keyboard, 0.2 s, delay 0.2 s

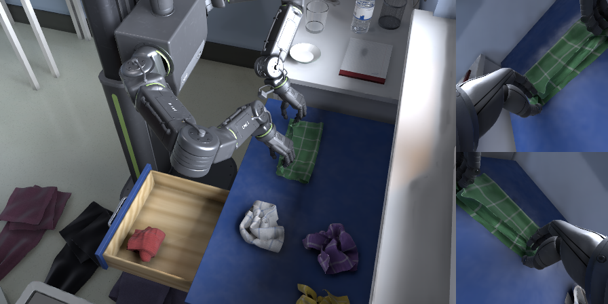R 129 1072 866, -4 100 1, 97 5 -23, 20, tips 13 23 104, 18 56 105, 4 55 106, -10 56 102, -24 58 92. L 177 1072 1032, -4 100 2, -93 -5 36, 20, tips 12 -23 104, 18 -56 105, 3 -56 105, -11 -56 102, -23 -58 92. Base. Camera 1217, -2 77 64, 100 3 0

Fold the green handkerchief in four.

R> d9 r6 s4 e2 l1 x12 thumb 0 -2 0 index 0 -2 0 middle 0 1 0 ring 0 -4 0 little 0 -3 0 L> d10 r5 s3 q2 x13 thumb 0 2 0 index 0 2 0 middle 0 2 0 ring 0 4 0 little 0 5 0
